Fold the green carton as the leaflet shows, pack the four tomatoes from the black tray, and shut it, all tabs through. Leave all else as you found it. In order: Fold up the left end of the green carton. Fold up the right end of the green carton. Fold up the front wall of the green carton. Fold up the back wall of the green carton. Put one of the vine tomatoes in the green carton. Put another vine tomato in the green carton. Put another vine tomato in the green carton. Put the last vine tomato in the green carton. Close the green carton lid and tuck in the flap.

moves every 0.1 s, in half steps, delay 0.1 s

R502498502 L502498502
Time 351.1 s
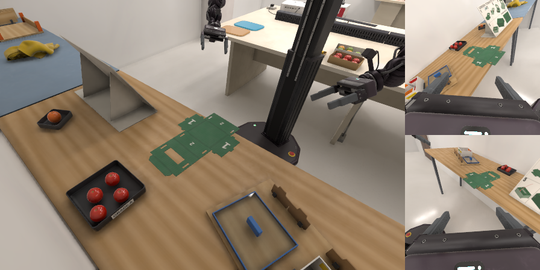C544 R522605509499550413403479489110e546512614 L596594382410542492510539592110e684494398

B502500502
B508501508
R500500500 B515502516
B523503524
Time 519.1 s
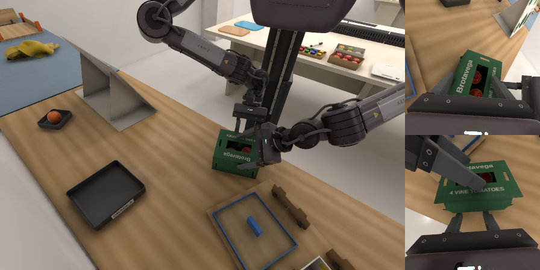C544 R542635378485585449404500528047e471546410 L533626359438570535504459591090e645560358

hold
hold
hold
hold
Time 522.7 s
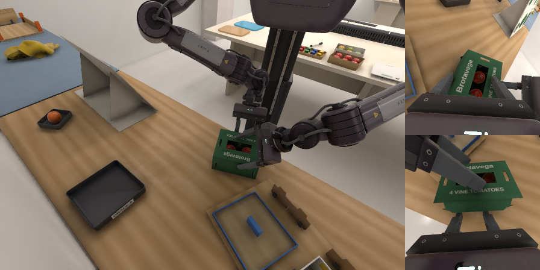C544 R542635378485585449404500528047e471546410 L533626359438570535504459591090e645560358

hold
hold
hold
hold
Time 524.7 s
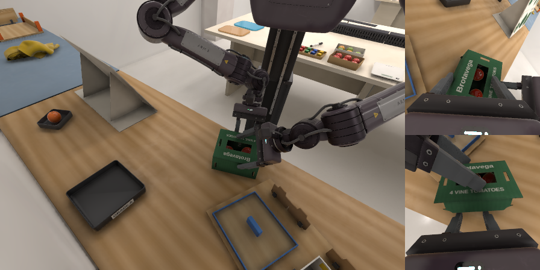C544 R542635378485585449404500528047e471546410 L533626359438570535504459591090e645560358

R511482527500504500500 L498500502500506500500
R509470527500504500500
R506458517
R502460502
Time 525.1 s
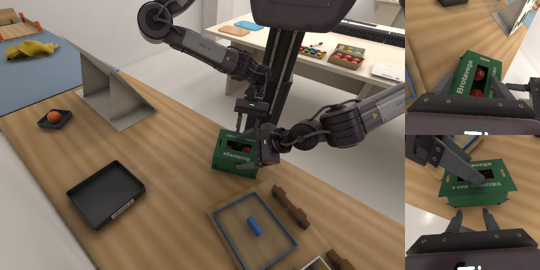C544 R543631382484585449405500530047e470547411 L533626359439570537507459591090e644559358

R495470491
R493488485
R496504483
R496512483
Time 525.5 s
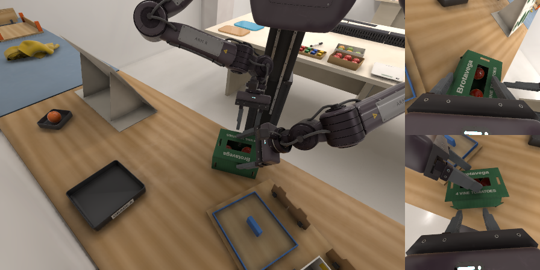C544 R543625381484585450405500531047e467548416 L533626359439570537507459591090e644559358

R495510485
R495508487
R497506490 L502500502
R499504494 L502504502
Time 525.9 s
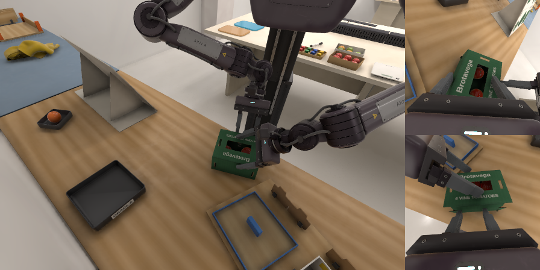C544 R542627377484585450405500531047e468548417 L533626359439570537507459591090e644559358

R500506498 L502510502
R502506502 L502514504
R502506504 L502512504
L502508504
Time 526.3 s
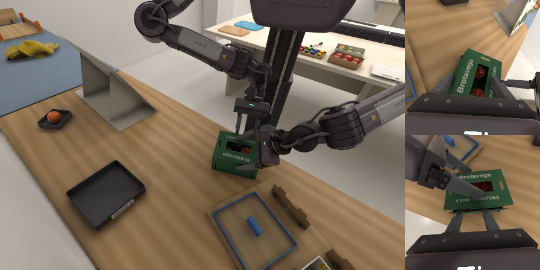C544 R542629376484585450405500531047e468548416 L533628359439570536507459591091e643560358

hold
hold
hold
hold
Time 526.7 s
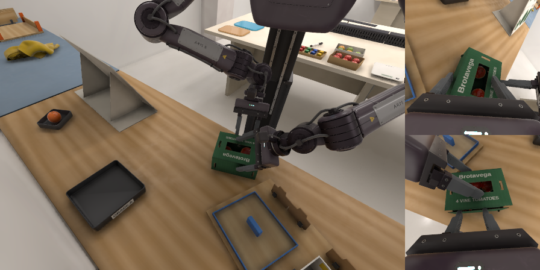C544 R542629377484585450405500531047e468548416 L533629359439570536507459591091e643560358

hold
hold
R503500508
R504498517 L502502504
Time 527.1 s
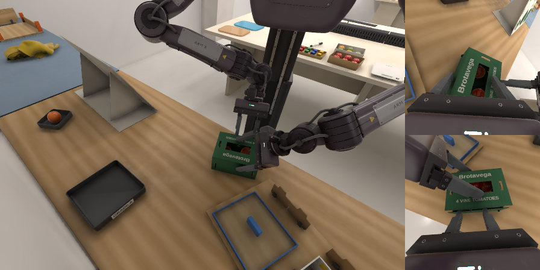C544 R542629377484585450405500531047e468548415 L533629359439570536507459591091e643560358

R508494523 L502506502
R509490527 L500508500
R507486525 L500508502
R506484519 L500510502
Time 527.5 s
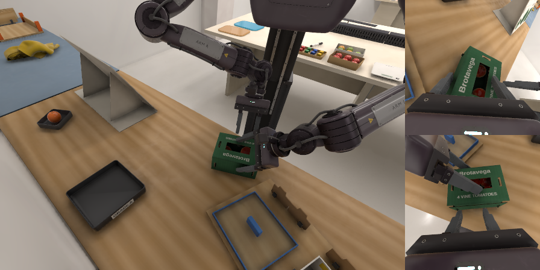C544 R543628382484585449405500531047e469547413 L533631359439570537507458591090e643560358

R503490512 L500510502
L500510502
hold
hold
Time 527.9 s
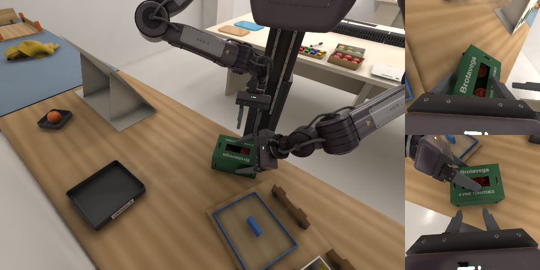C544 R544626383484585449405500531047e469547413 L533633359439570537507458591091e642561359

hold
hold
hold
hold
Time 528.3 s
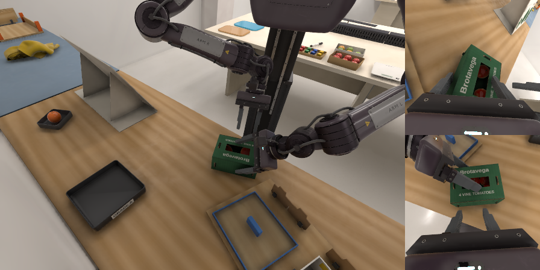C544 R544626383484585449405500531047e469547413 L533633359439570537507458590091e642561359

hold
hold
hold
hold
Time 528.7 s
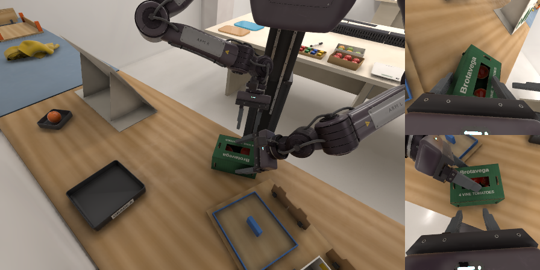C544 R544626383484585450405500531047e469547413 L533633359439570537507458590091e642561359

hold
hold
hold
hold
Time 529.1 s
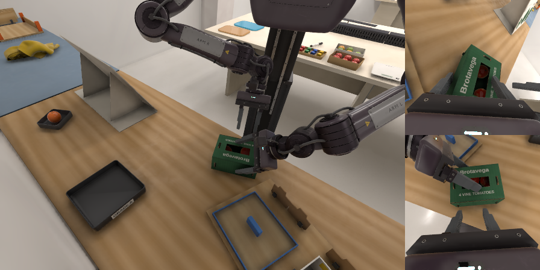C544 R544626383484585450405500531047e469547413 L533633359439570537507458590091e642561359

hold
hold
hold
hold
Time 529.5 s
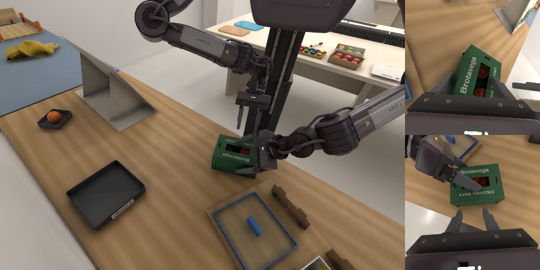C544 R544626383484585450405500531047e469547413 L533633359439570537507458590091e642561359

hold
hold
hold
hold
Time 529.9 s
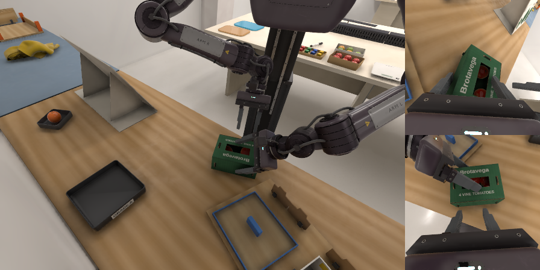C544 R544626383484585450405500531047e469547413 L533633359439570537507458590091e642561359

hold
hold
hold
R498494502498500502500 L500476496
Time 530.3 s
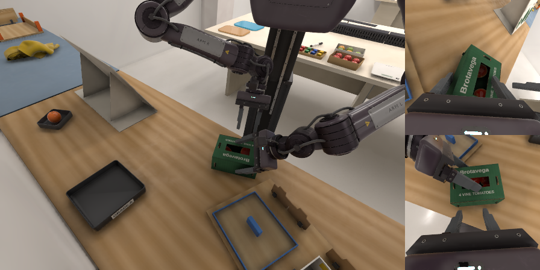C544 R544626383484585450405500531047e469547413 L533633359439570537507458590091e642561359

R494486503 L499450492e507492493
R494482503496500502500 L503432488494498499500
R492480503496500502500 L519432492490496499500
R490476503494500501500 L539450490482492500500
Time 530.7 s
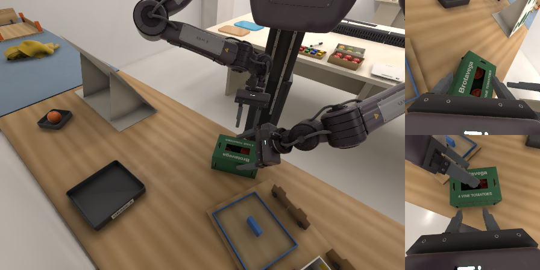C544 R542624384483584448405500531047e468545412 L533624357439571535506460591090e644559357

R488476503494500501500 L556474488474488501500
R492476503494500503500e491474485 L564486488472488501500
R491478505496500504500e495478487 L568486489470488501500
R490480503496500502500e495480491 L564486488470488501500
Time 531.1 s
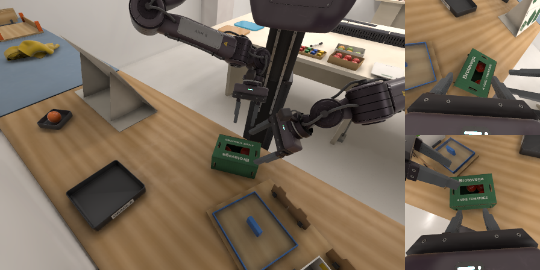C544 R540618384482581444405500530047e467538407 L546616354437576514498479598090e665553362

R492482503496500502500 L559488490474488499500
R494484501496500502500 L547490493480490500500
R494488503 L533492493484492500500
L516496498
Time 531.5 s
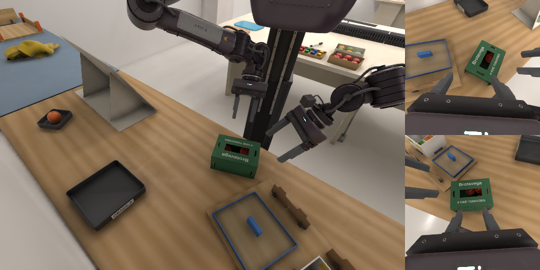C544 R538614384481579442405500530047e466535406 L558613352436577495489498599090e677547368

R498498502
hold
hold
hold
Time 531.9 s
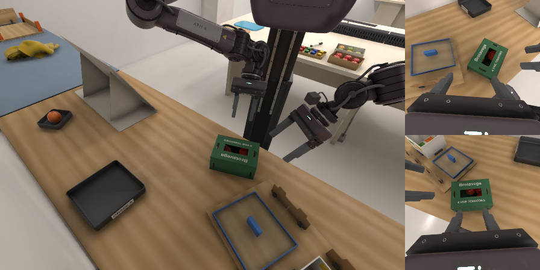C544 R538613384481579442405500530047e466535406 L559613351436577493488500599090e678546368

hold
hold
R498500502
hold
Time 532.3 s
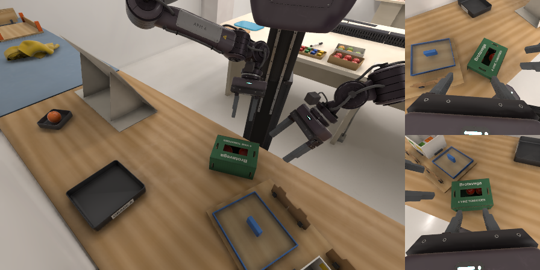C544 R538613384481579442405500530047e466535406 L559613351436577493488500599090e678546368

hold
hold
hold
hold
